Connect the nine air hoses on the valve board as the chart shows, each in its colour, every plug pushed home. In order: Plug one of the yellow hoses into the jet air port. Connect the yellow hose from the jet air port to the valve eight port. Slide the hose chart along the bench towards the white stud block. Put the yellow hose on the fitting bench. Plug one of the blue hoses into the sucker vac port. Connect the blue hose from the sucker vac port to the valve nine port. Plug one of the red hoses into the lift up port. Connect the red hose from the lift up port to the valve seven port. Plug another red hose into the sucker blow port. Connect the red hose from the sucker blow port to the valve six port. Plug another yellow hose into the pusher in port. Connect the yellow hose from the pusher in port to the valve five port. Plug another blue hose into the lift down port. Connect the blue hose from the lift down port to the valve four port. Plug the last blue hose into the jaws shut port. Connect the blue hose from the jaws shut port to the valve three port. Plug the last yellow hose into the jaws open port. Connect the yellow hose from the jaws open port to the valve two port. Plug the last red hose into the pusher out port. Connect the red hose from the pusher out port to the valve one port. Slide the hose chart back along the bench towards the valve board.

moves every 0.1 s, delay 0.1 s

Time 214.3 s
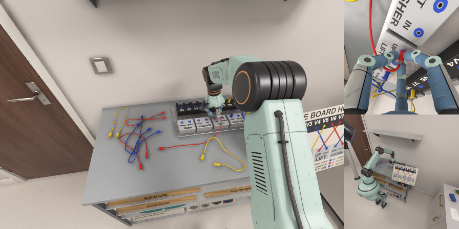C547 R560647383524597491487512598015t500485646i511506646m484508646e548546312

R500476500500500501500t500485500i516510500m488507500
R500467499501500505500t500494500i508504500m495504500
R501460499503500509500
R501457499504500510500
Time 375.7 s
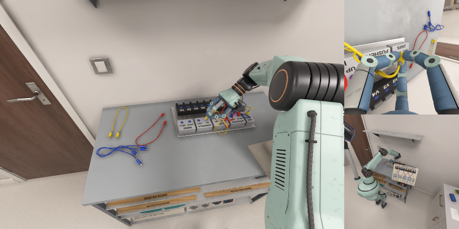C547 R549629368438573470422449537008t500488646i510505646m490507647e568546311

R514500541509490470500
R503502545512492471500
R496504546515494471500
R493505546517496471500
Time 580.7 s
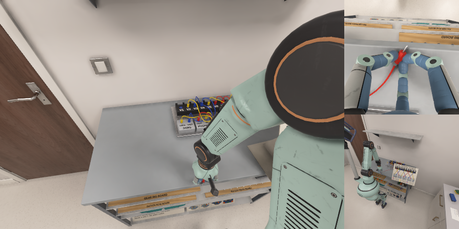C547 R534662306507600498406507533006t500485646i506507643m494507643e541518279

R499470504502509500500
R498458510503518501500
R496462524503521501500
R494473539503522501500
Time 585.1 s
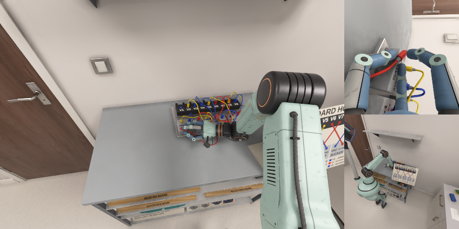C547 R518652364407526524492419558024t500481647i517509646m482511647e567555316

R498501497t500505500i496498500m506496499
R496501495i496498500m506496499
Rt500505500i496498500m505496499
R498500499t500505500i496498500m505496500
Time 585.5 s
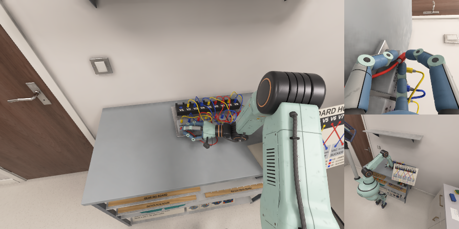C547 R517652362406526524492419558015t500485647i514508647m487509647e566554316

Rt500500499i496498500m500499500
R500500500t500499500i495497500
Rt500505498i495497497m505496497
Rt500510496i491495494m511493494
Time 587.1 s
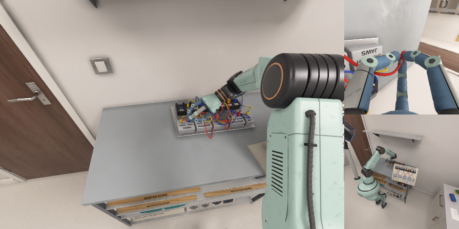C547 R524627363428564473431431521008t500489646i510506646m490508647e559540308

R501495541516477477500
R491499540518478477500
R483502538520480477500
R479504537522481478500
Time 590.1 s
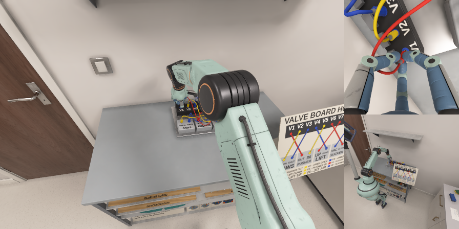C547 R514646405512597523423524441006t500489646i509505645m490507646e530553314

R501512500
R501515501
R500516501
R500515501
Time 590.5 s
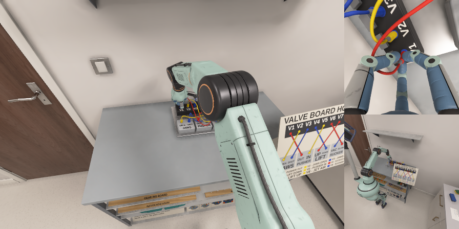C547 R514647406512597523423524441006t500489646i509504645m490507646e530554315

R500511501
R500507501
R500503501
R500503501
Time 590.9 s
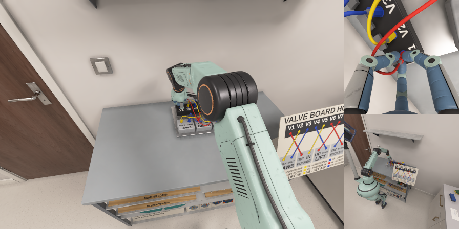C547 R514648405512597523423524441006t500488646i509504645m490506645e530554314

R500503501
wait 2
Rt500519489i478489484m524486483
R500502501t500504495i493498494m508495493
Rt500485500i512508501m488506500
R500500501t500479501i519512502m481510501
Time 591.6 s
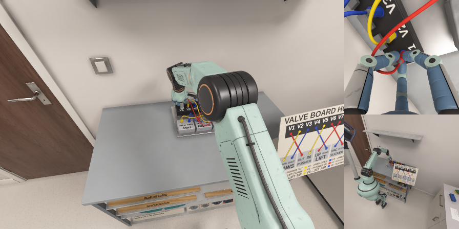C547 R514648405512597523423523441008t500487645i510504644m490506645e530554314

R500495501t500478502i521514503m479512502
R500489500t500483501i513509502m487508502
R501482500t500488500i505503501m495503501
R501476500500501500500
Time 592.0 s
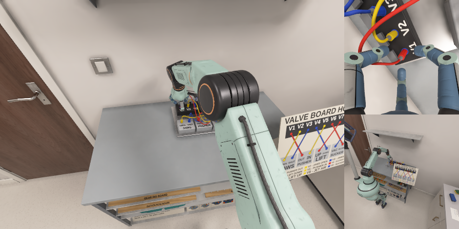C547 R514645405512597523423523441052t500465647i529517647m471517647e530553313

R501471500500506502500t500496500i499499500m501499500
R500471499499512503500t500499500
R500479499499520505500t500502500
R500488500499527506500t500503500
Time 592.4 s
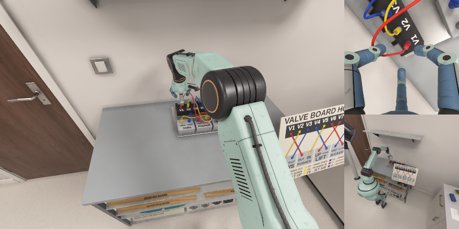C547 R514634405512597521415521451055t500461646i529516647m471517647e531549311

R501492500499530507500t500504500
R500493500499531507500t500503500
R500493500499531507500t500503500
R500493500499530506500
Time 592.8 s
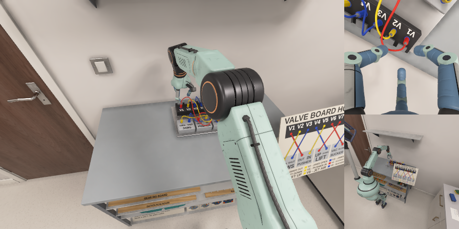C547 R514630404510598515401511494051t500465646i529516647m471516647e531551313

R501493500499530506500
R501493500498531506500t500501500
R501493500498531506500
R500493500498531505500
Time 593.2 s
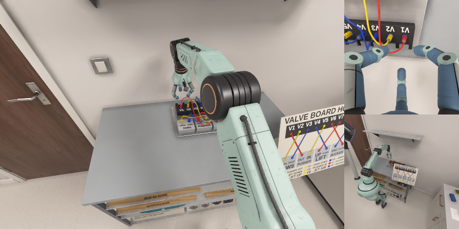C547 R514627404507599509408503539050t500467646i529516647m471516647e532554315

R500493500497530505500
R500493500497530505500
R501492500497531504500
R501493499496529504500
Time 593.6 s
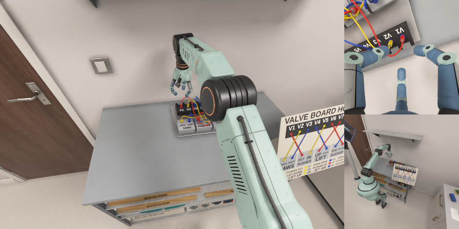C547 R514623404503600503435499576050t500467646i529516647m471516647e533558317

R500496500497518502500
R500499500499506501500
hold
R500500499500500500500
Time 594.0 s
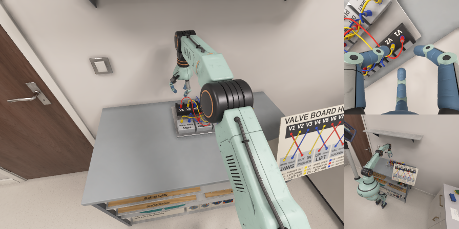C547 R514622404500600500453500588050t500467646i529516647m471516647e534562319

R500500500
hold
hold
R500511501500489500500t500505501i494497500m506497500
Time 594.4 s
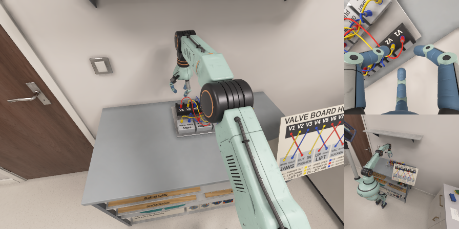C547 R514622404500600500453500588050t500467646i529516647m471516647e534562319

R500521502500478500500t500502500i497499499m503499499
R501523503500471500500t500507498i491495497m509495497
R501520502500468500500t500506500i495497500m505497500
R500518501500467500500t500504501i497498501m503498501
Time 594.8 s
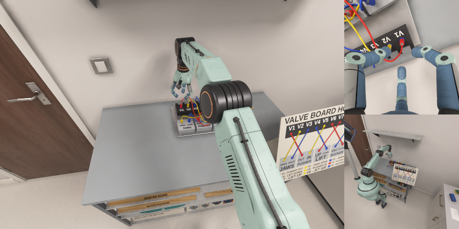C547 R515630405500600500426500568038t500472646i523513645m477514645e534564320

R500516501500469500500t500503501i498499501m502499501
R500510501501481500500t500502499i497498499m502498499
R500503500501493500500t500509496i489493495m511493495
Rt500504499i496497499m504497499
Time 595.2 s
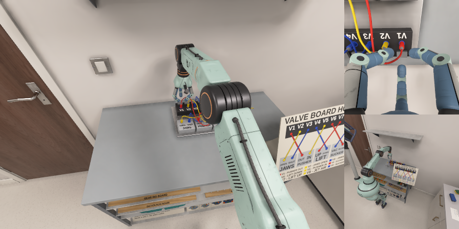C547 R515635405500600500407500538030t500476646i519511646m480511646e534565320

R500500500t500508497i491495496m510495496
R500502501t500499502i503502503m498502503
R500508501t500500501i499499500m501500500
R500516500t500497502i504503503m495502503
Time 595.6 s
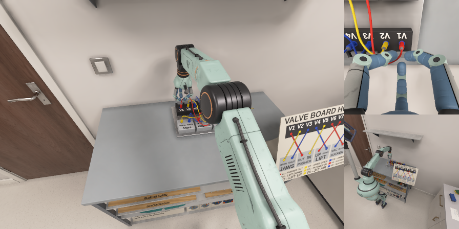C547 R515636405500600500407500537017t500482645i514508644m487508644e534565320

R500520500t500503499i496498498m504497498
R500519500t500498501i502502502m497501502
R500512500t500503499i496498498m504498498
Rt500498501i504502502m496502502
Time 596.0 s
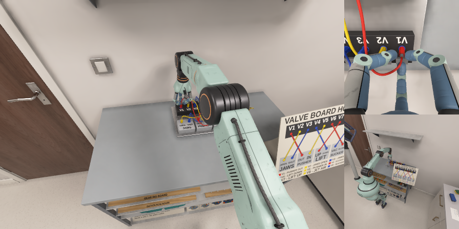C547 R515644405500600500407500537018t500482646i514508645m486508645e534567321

hold
hold
Rt500503501i497498501m503499501
hold
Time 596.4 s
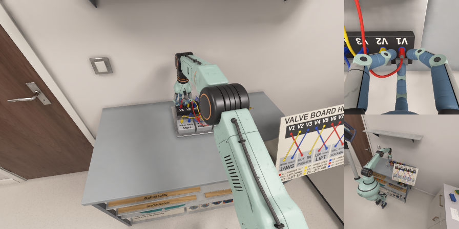C547 R515644405500600500407500537022t500481646i517510646m483509646e534567321

Rt500504500m505498500
Rt500505500i496497500m505497500
Rt500504498i494497497m505497497
Rt500512494i484491491m515491491
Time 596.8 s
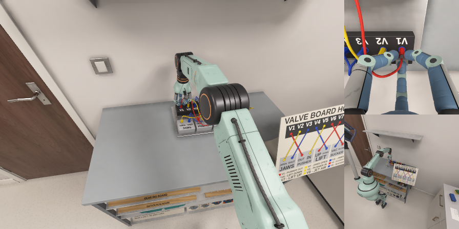C547 R515644405500600500407500537011t500486647i512507647m489507647e534567321

Rt500504498i495497497m505497497
Rt500506498i492495496m509495496
Rt500501500i496499498m505498498
R500502500
R500505500
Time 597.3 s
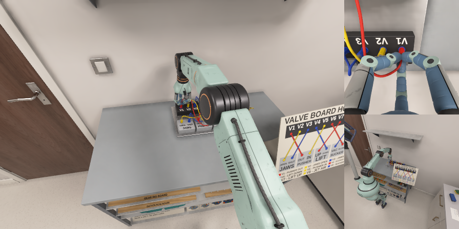C547 R515644405500600500407500537002t500491644i508503645m492504645e534567321

R500507500
R500509500
R500511500t500502500i495498498m506497498
R500512500t500503499i494497497m507497497
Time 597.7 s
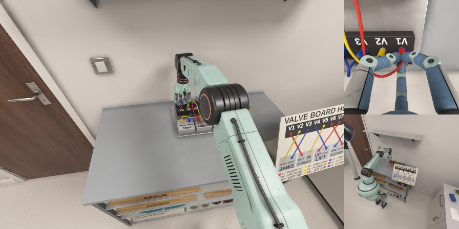C547 R514645405500600501407500537002t500491644i508504644m492504645e533567322

R500512500i493497497m508496497
R501510500t500503499i495498499m506497498
R501506500t500502500i496499500m505498498
R501503500t500503499i495498499m506497497
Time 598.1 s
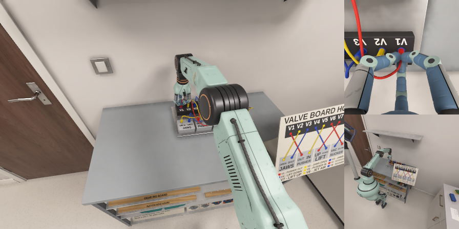C547 R514645406500600501407499537002t500490645i507503643m492504645e533567322

R501502500i494498498m507497496
Rt500504498i493497497m508496496
Rt500505497i492496496m509495495
Rt500506497i491496495m510494494
hold
Rt500499499i498500498m503499497
R501502500t500486501i511507502m490506501
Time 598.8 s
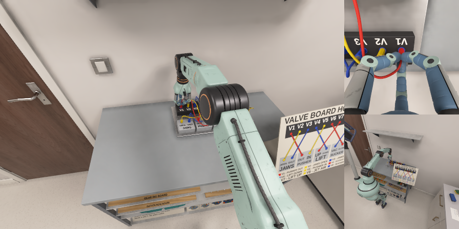C547 R514645405500600501407500537002t500491645i507503644m492504645e534567321

Rt500478502i520513503m481512502
Rt500479502i522513503m479513502
Ri515509501m485509501
Ri506504500m493504500
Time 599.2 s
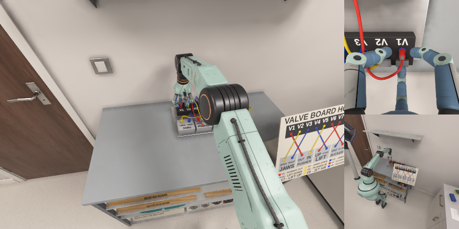C547 R515645405500600500407500537043t500470647i525514647m475515647e534567321

Rm498501500
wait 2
R500498500
R500494500
R500489500
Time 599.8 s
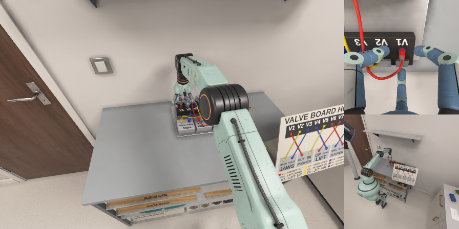C547 R515645405500600500407500537050t500467647i528517646m471517647e534567321

R500483499
R499476499500502500500
R500470499499509500500
R500469499499518500500
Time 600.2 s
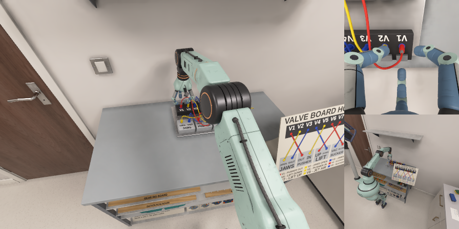C547 R515638405500600500408500538050t500467647i528517646m471517647e534565320

R501474499500526500500
R500479498500532500500
R500482498500536500500
R500484499500533500500
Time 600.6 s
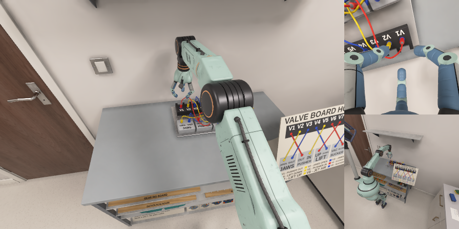C547 R515626404500600500428500569050t500467647i528517646m471517647e534563319

R500490499500520500500
R500497500500508500500
hold
hold
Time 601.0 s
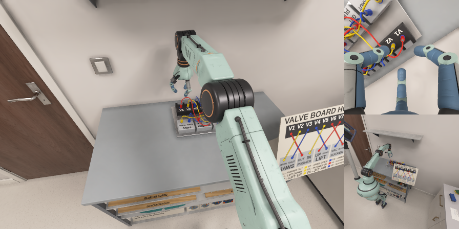C547 R515622404501600500453500588050t500467647i528517646m471517647e534562319

R507497485499500500500t500505500i496497500m504497500
R513495469499500499500
R517492459499501499500t500505500
R519492453499502498500t500504500i496498500m504498500
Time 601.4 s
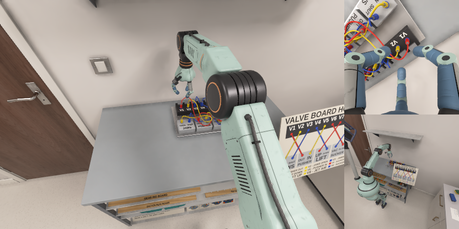C547 R517621398501600500454501589044t500470647i526515647m473515647e536550313

R520492450498502498500t500502499i498499499m503499499
R521492449497502498500t500507498i491495497m509495497
R522492449497502498500t500501500i498499500m502499500
R523491450497502498500t500507498i492495497m508495497
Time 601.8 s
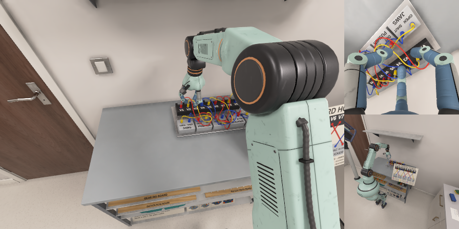C547 R526617377503600498456503590035t500475646i522513646m478513646e541529296

R524489452497502498500t500499501i500500501m500500501
R528486455497502498500t500498501i502501501m498501501
R533481460497503498500
R538476467497503498500
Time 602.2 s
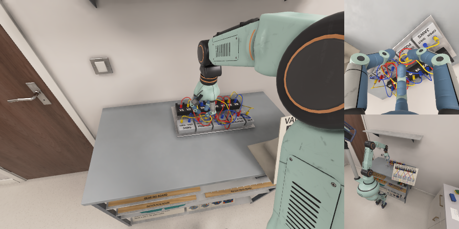C547 R537612356506600496459506591028t500477646i518511645m482511645e546517279

R541473474497502498500i502501501
R543470480496502498500
R543469484496502499500
R544469486497502499500
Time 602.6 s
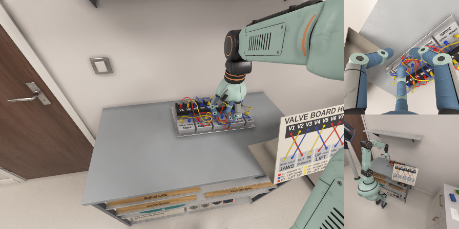C547 R554601343507599492462510592033t500475646i521512647m479512646e551511266

R546471488497503498500
R549474492497503498500
R553479497497502499500
R554485503497502499500
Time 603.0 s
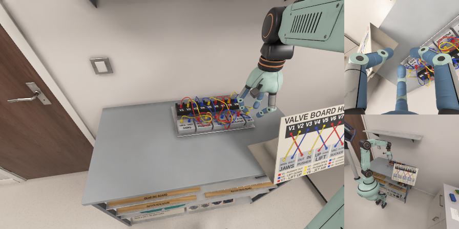C547 R573588338508599489466514593034t500475646i522512647m479512646e553510261

R556491508497503498500
R556496512497503498500
R555500515497502499500
R555501516497502499500
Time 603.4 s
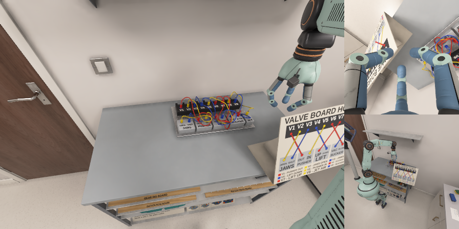C547 R597584340508598484470517594034t500475646i522512647m479512646e560513269

R555501516498502499500
R555501515498503499500
R555502515498503499500
R555503516498502499500
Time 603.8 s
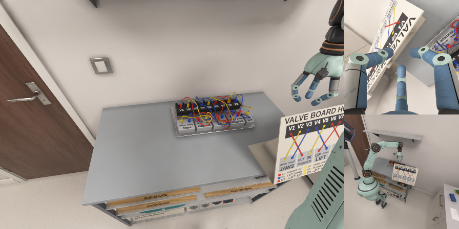C547 R620584346507598480473521594034t500475646i522512647m479512646e572522283

R553506515498502500500
R550514514498503500500
R539518511
R520511506499501499500
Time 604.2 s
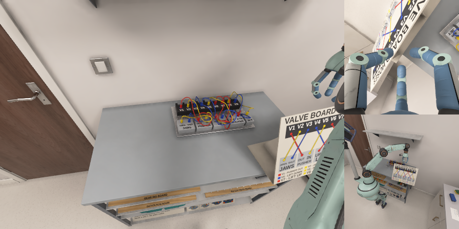C547 R643587352506597477477524594034t500475646i522512647m479512646e590539296

hold
R499500500
hold
R501503500499500500500
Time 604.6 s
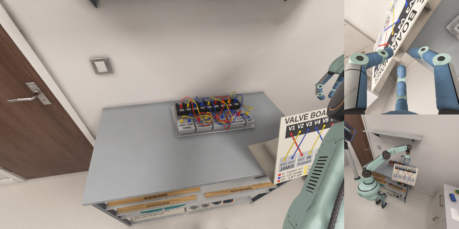C547 R648590354506597476478525594034t500475646i522512647m479512646e594546300

R501510497497500499500
R501515495495500499500
R501516494494500499500
R502518494494500499500
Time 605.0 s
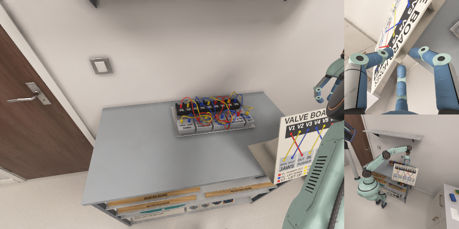C547 R648593352507596472478529593034t500475646i522512647m479512646e594546300

R502518494494500498500
R501514495495500498500
R500508497
hold
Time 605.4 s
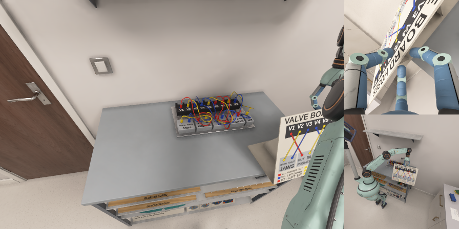C547 R649600350509593464479537590034t500475646i522512647m479512646e593547301

R500500500
hold
Rt500505500i495497500m503498500
hold
Rt500505500m504498500
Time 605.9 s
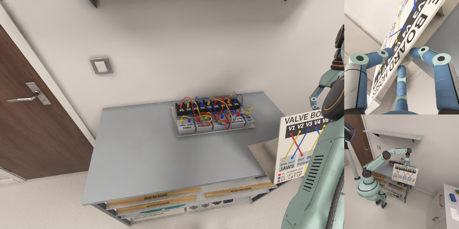C547 R649601349509593464479537590033t500476647i521512647m479512646e593547301

Rt500505500i495497500m504498500
Rt500505500i495497500
Rt500505500i495497500m504498500
Rt500505500i495497499m504498500
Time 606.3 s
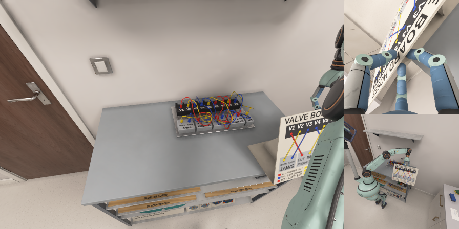C547 R649601349509593464479537590020t500483647i515509647m483510646e593547301

Rt500505500i495497499m504498500
Rt500505500i495497500m504498500
Rt500501500m504498500
Rt500499499i496498500m504497500
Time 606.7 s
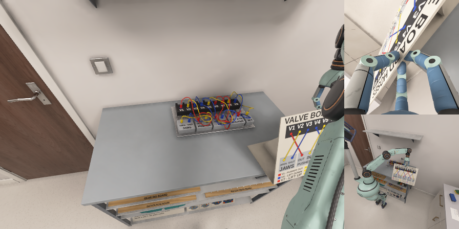C547 R649601349509593464479537590009t500488647i509505646m488508646e593547301

Ri499500499m504497500
Rm504497500
Ri501500500m504498500
Rm505497500
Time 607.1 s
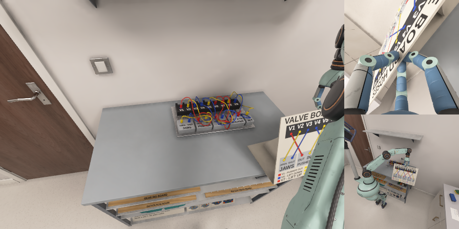C547 R649601349509593464479537590005t500486646i507505646m492505647e593547301

Rt500507497i491494495m510494494
Rt500518490i477487483m522487482
Rt500527482i467481469m532482468
R500499500t500526482m531482468
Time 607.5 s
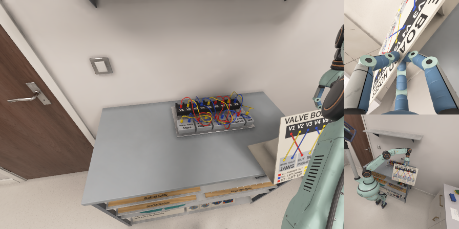C547 R649601349509593464479537590000t500488645i507503646m495503646e593547301

Rt500525483m531482469
Rm530482470
Rt500524484
hold
R494500500500501500500
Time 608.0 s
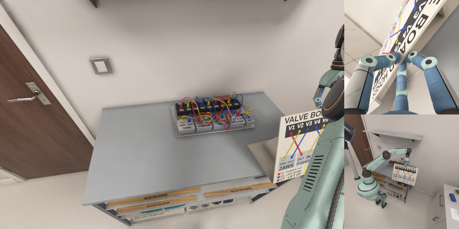C547 R649601349509593464479537590000t500490644i506503645m496503645e593547301

R479500499500505500500
R465499498500508500500
R460499498500508500500
R459499498500507501500
